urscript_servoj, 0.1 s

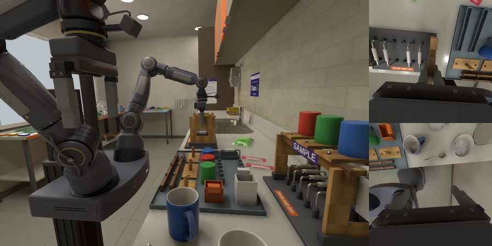R joints -18 -19 -21 96 -27 100 -8, 260 -384 304, 0 0 -100, 0 -100 0, 110. L joints 11 14 3 93 -22 71 -2, 435 338 164, 0 0 -100, -1 -100 0, 12. Torso joints 533. Base. Camera 467 -680 341, -13 98 -18, 99 13 -3
servoj([-0.3126, -0.3330, -0.3702, 1.6687, -0.4768, 1.7492, -0.1345]) # right
rq_move(0) # right
servoj([0.2001, 0.2386, 0.0566, 1.6262, -0.3814, 1.2473, -0.0363]) # left
rq_move(228) # left
set_torso([0.533])
set_base([0.000, 0.000, 0.0000])

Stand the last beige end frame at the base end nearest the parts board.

servoj([0.2068, 0.2478, 0.0527, 1.6405, -0.3804, 1.2229, -0.0400]) # left
rq_move(255) # left
set_base([0.000, 0.000, -0.0001])
